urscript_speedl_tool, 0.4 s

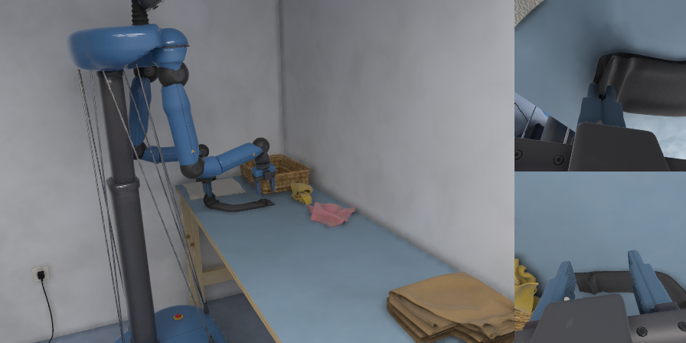R 6 646 1944, 5 97 24, -91 15 -40, 60. L -283 732 2177, 8 100 -4, 85 -9 -52, 5. Base. Camera 788, -1 28 96, 100 5 0

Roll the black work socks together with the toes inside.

speedl(in_tool([0.000, 0.000, 0.000, 0.00, 0.00, 0.00]), a=5) # right
rq_move(91) # right
speedl(in_tool([0.000, 0.130, -0.140, 0.13, 0.06, 0.22]), a=5) # left
rq_move(248) # left
set_base([0.000, 0.000, 0.000])
